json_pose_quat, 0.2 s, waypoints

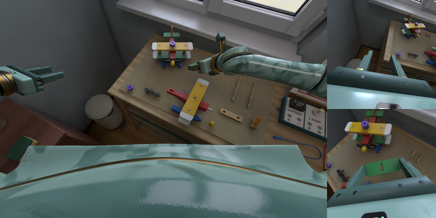R 541 -170 952, 64 28 -72, 40 -91 1, 95. L 420 395 1041, 75 -35 -57, -42 -91 1, 50. Base. Camera 104 0 1418, 41 0 -91, 0 -100 0
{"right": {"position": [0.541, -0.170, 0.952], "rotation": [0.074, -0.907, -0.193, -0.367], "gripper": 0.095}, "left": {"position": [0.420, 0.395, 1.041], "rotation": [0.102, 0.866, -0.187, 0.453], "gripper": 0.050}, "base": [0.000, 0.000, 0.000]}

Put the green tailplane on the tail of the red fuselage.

{"right": {"position": [0.467, -0.090, 0.943], "rotation": [0.164, -0.836, -0.402, -0.336], "gripper": 0.085}, "left": {"position": [0.420, 0.395, 1.040], "rotation": [0.102, 0.866, -0.188, 0.452]}}
